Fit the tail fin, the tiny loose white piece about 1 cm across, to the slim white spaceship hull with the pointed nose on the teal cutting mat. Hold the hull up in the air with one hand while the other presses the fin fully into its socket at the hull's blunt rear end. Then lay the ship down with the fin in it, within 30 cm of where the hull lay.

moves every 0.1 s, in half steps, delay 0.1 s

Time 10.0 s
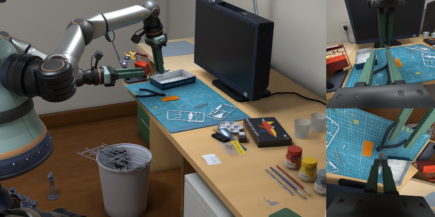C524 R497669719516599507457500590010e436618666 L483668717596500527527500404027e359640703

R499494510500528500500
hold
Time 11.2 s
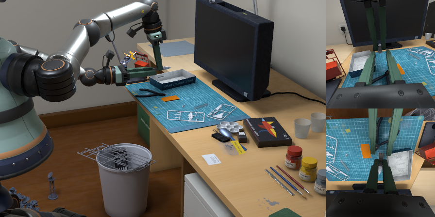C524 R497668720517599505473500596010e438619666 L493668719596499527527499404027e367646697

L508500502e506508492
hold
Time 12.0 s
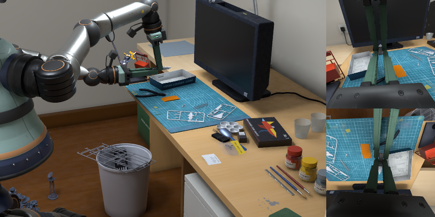C524 R497668720517599505473500596010e438619666 L495668720596500527527500404012e368648695

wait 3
R498500500500500500511
hold
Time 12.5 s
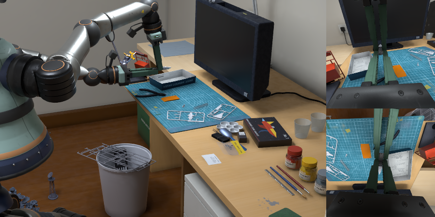C524 R497668720517599504473500596010e438619666 L495668719596500527527500404011e368648695

hold
hold
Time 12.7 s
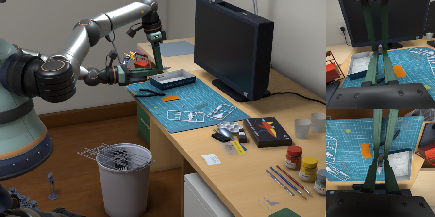C524 R497668720517599504473500596021e438619666 L495668719596500527527500404011e368648695

R502494500
R502484500
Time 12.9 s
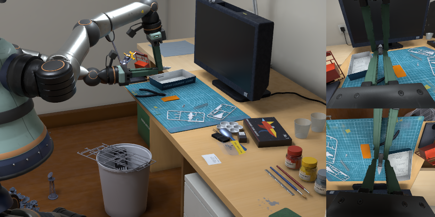C524 R497668720517599504473500596021e438619666 L495668719596500527527500404011e368648695

R502470498
R504456494
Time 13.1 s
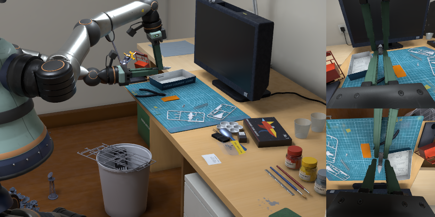C524 R497666720517599505473500596021e439618666 L495668719596500527527500404011e368648695

R509462474500502502500
R517482447498504506500
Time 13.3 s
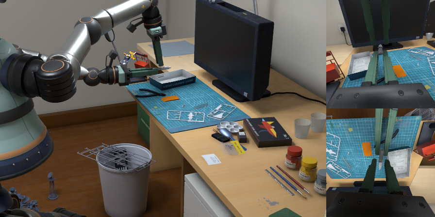C524 R497662720517598505473500596021e440616665 L495668719596500527527500404011e368648695

R526508433497508510494
R540530432497512514500e516502499 L500500500
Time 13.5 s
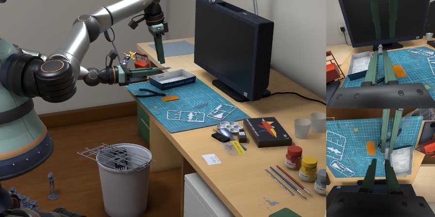C524 R500659713514599504475500597020e438615665 L495668719596499527527500404011e368648695

R550550439495514516500e542508494
R555562447495514518500e567518490
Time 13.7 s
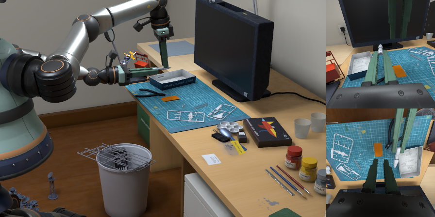C524 R504663706508600502480499598015e442615665 L495668719596500527527500404011e368648695

R555568453497514520500e575524482
R557566455497516520500
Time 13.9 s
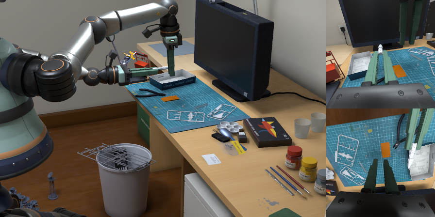C524 R510671700501600500485500599015e450618663 L495668719596500527527500404011e368648695

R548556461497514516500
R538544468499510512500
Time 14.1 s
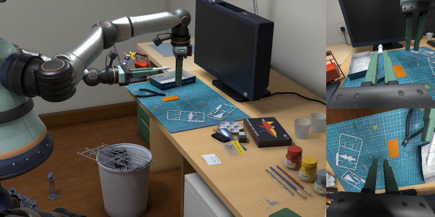C524 R514676697496600499490500599015e455620661 L495668719596500527527500404011e368648695

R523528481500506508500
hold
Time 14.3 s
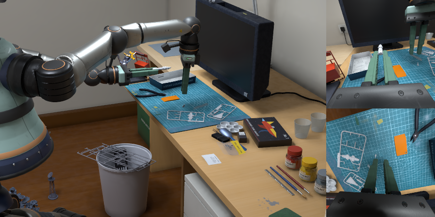C524 R519681693491600499493500600015e462622658 L495668719596500527527500404011e368648695

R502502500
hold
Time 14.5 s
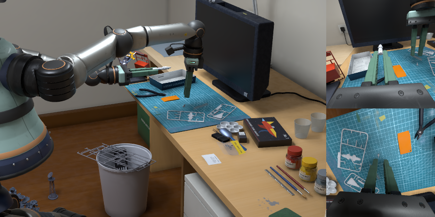C524 R520683692489599499495501600015e464624657 L495668719596500527527500404011e368648695

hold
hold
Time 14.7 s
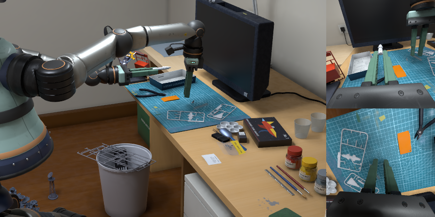C524 R520682692489599499495500600015e464624657 L495668719596500527527500404011e368648695

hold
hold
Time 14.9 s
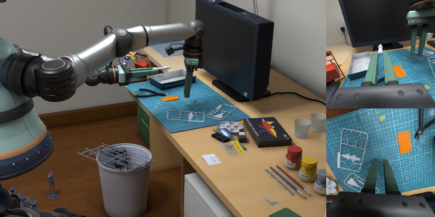C524 R520682692489599499495500600015e464624657 L495668719596500527527500404011e368648695

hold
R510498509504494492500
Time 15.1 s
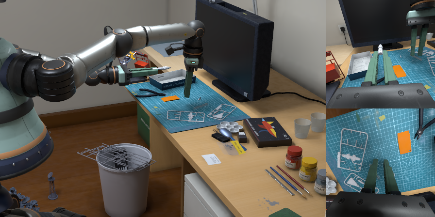C524 R520682692489599499495500600015e464624657 L495668719596500527527500404011e368648695

R519498517509488484500
R529498526511480479500
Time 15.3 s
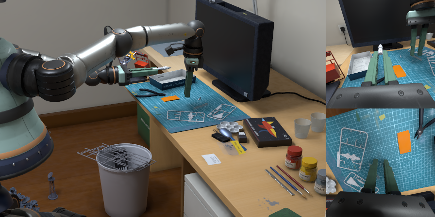C524 R521682693492600500493499600015e463623657 L495668719596500527527500404011e368648695

R536496534516476473500
R540496536520474469500
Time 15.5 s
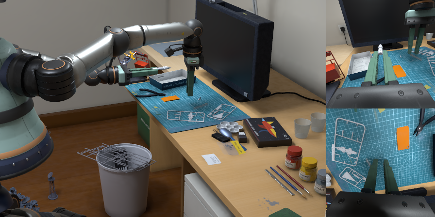C524 R524682695499600504486496599015e461623659 L495668719596500527527500404011e368648695

R540494538520474469500
R532496530517478477500
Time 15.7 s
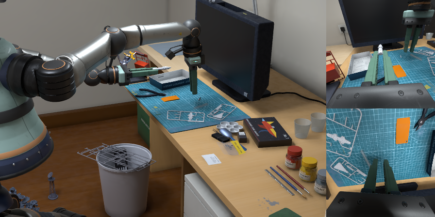C524 R528682699510599512475491596015e458623660 L495668719596500527527500404011e368648695

R523498521513484485500
R511498513507492490500
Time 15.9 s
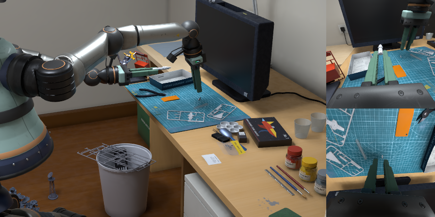C524 R532681703517597519466488593015e456623661 L495668719596500527527500404011e368648695

R504498504502498496500
hold
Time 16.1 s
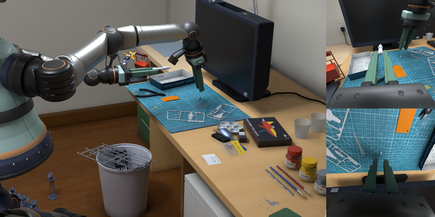C524 R533681704520595522462486592015e456624661 L495668719596500527527500404011e368648695

R500500500
R500502500
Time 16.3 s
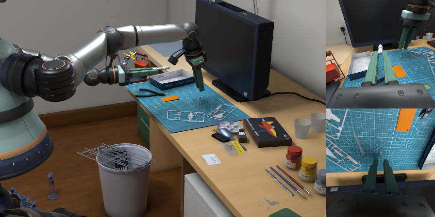C524 R533681704521595523462486592015e455624662 L495668719596500527527500404011e368648695

R500512502
R502522504e506504498
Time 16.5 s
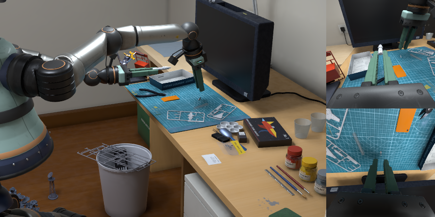C524 R533681704521595523462486592015e455624662 L495668719596500527527500404011e368648695

R502530506
R504534506500498500500
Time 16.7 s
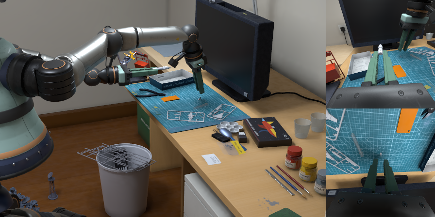C524 R534684705520595523462486592015e456624661 L495668719596500527527500404011e368648695

R502532504
R504522504
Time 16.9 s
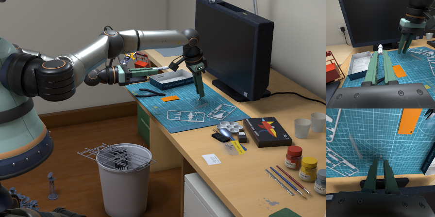C524 R534688705520595523462486591015e457626661 L495668719596500527527500404011e368648695

R502514504
R502510502
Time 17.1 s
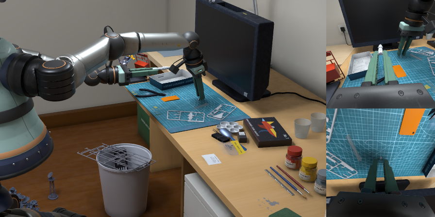C524 R534690706520595523461486591015e458628661 L495668719596500527527500404011e368648695

R502504502
hold
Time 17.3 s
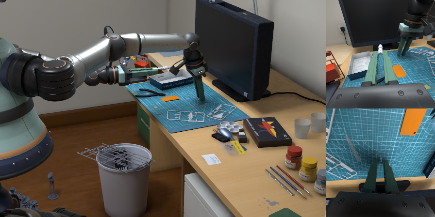C524 R534691706520595523461486591015e458628661 L495668719596500527527500404011e368648695

R500500500
hold
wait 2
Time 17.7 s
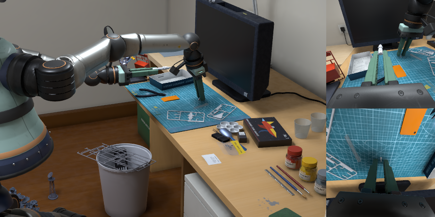C524 R535691706520595523462486591015e458628661 L495668719596500527527500404011e368648695

hold
hold
R500498500
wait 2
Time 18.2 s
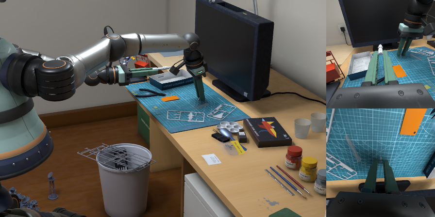C524 R535691706520595523462486591015e458628661 L495668719596500527527500404011e368648695

hold
R500500500500500500485
hold
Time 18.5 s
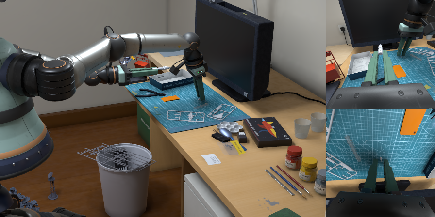C524 R535690706520595523462486591014e458628661 L495668719596500527527500404011e368648695

hold
hold
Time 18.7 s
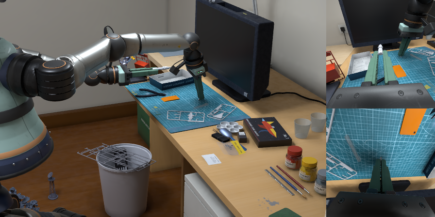C524 R535690706520595523462486591001e458628661 L495668719596500527527500404011e368648695

hold
hold
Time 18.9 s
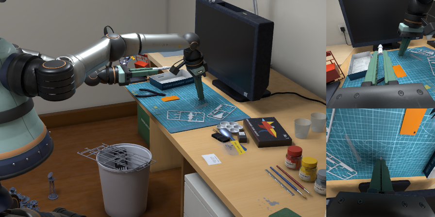C524 R535690706520595523462486591000e458628661 L495668719596500527527500404011e368648695

R500482500
R496464500500494500500
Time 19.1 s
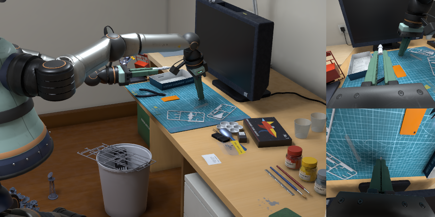C524 R535689706520595523462486591000e458628661 L495668719596500527527500404011e368648695

R480448501498468500500
R464444502496438498500 L498500498
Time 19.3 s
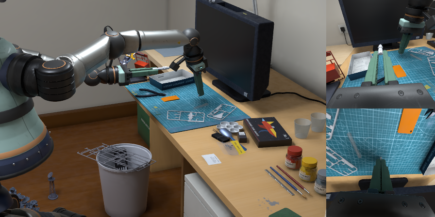C524 R533684706518595524452487587000e457625661 L495668719596500527527500404011e368648695

R456450501496420498500e488460499 L497500490500504500500
R450456501496412498500e492460498 L493500478500508500500e485508511
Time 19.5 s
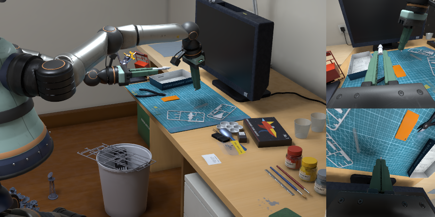C524 R529679706513595527436488575000e456623661 L495668719596500527527500404011e368648695

R448460501496410496500e494466496 L492498465500512500500e477516513
R448460501498410496500 L489498455500518500500e475514517
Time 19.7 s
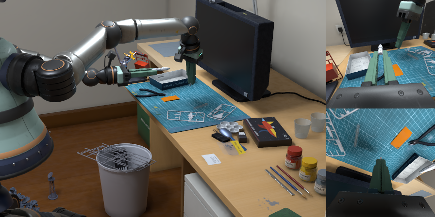C524 R522674707503596529410490543000e455617661 L494668715598500522522500402011e366649697

R448460497498410496500 L487500451500520500500e475506517
R450460497498410496500 L487500451500518500500e479504515
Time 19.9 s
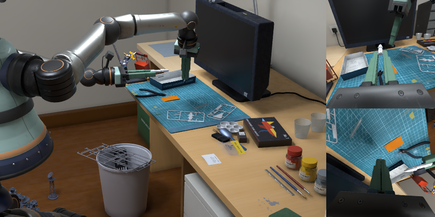C524 R518671707497596529402491520000e454615660 L493668711599500517517500401011e364650698

R448460499498410496500 L488500459500514500500e483504511
R450462497500410496500 L491500473500512500500e488504507
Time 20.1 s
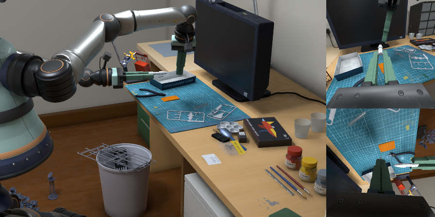C524 R511665706488596525403493478000e455612659 L491668706600500510510500400011e361650700

R450460495500410496500 L495500484e494502504
R450462495502410496500 Le498500502
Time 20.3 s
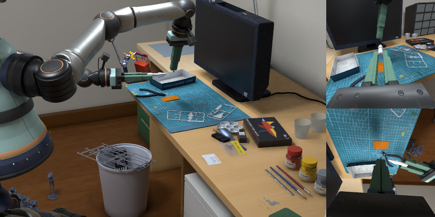C524 R507662706483596521411494455000e455611659 L490668704600500507507500400011e361651700

R448468495502410496500
R446476493502410496500
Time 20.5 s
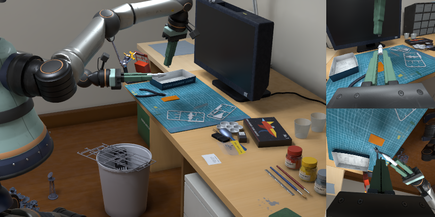C524 R502658706478596516431496428000e455609659 L490669703600500506507500400011e360651700

R440488493504408498500
R438504492504414498500
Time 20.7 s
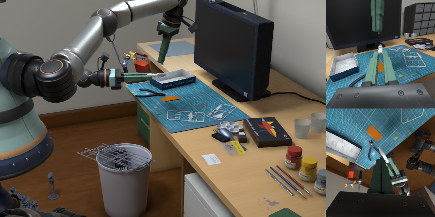C524 R496655705476597508460498409000e453608659 L490668704600500507507500400011e360651700

R448520493502430498500e451498513
R460530494502446500500e461494508
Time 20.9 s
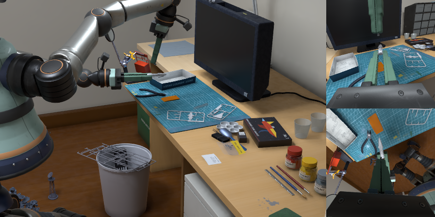C524 R489656704475597502489499401000e448609661 L490668704600500507507500400011e360651700

R480530495502470500500e480496505
R494524500e490498501
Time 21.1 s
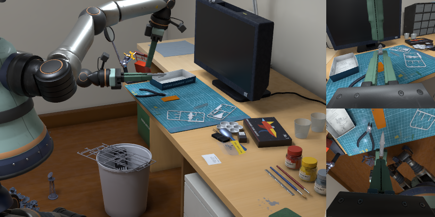C524 R485661703474597498507500400000e443608662 L490668704600500507507500400011e360651700

R500514500
hold
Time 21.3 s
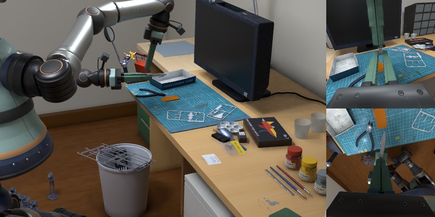C524 R485662704475597498507500400000e443608662 L490668704600500507507500400011e360651700

R500500500
hold
R500500500
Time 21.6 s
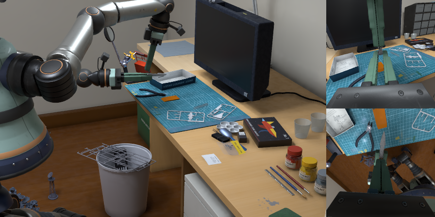C524 R485662703475597498507500400000e443608662 L490668704600500507507500400011e360651700

R502504500
R502506500
R502506500
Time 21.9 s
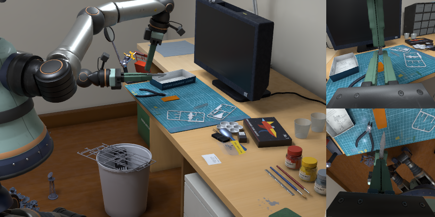C524 R485663703475597498507500400000e443608662 L490668704600500507507500400011e360651700

R502506498
hold
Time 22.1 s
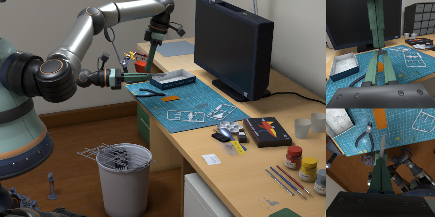C524 R485663703475597498507500400000e443608662 L490668704600500507507500400011e360651700

R500502500
hold
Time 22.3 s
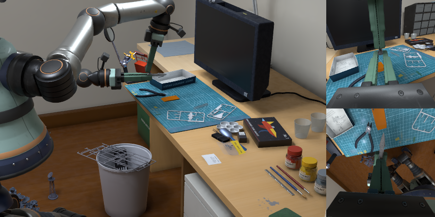C524 R486664703475597498507500400000e443608662 L490668704600500507507500400011e360651700

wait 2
R502502500
hold
R500502500
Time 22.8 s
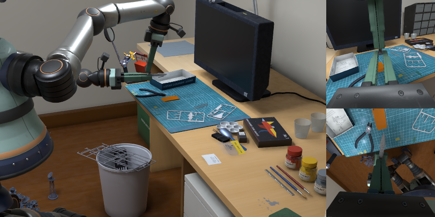C524 R486664703475597498507500400000e443608662 L490668704600500507507500400011e360651700

R500504500
R500506500
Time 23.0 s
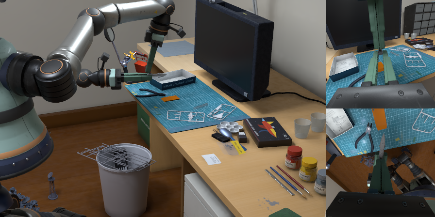C524 R486664703475597498507500400000e443608662 L490669704600500507507500400011e360651700

R500506500
R500506500
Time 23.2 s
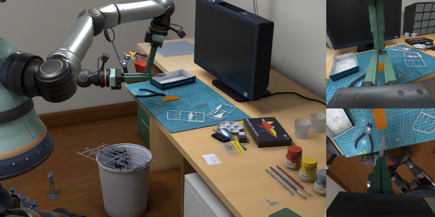C524 R486665703475597498507500400000e443609663 L490669704600500507507500400011e360651700

L500496500500500498500
hold
hold
